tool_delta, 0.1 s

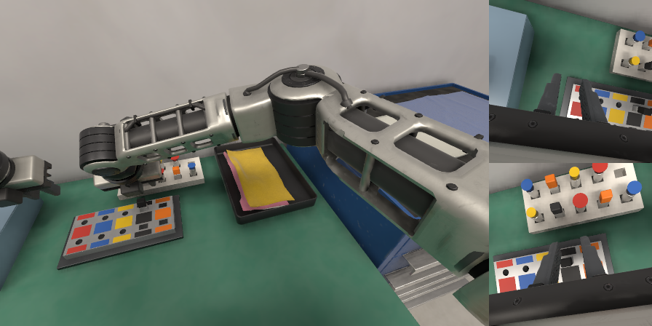R -236 372 371, -16 84 52, 96 0 29, 29. L -417 345 319, -15 87 48, 96 0 29, 28. Base. Head -20 40. Camera 466, 0 64 77, 100 0 0

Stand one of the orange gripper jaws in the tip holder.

R531532516500500500500 L500500500 B500500500
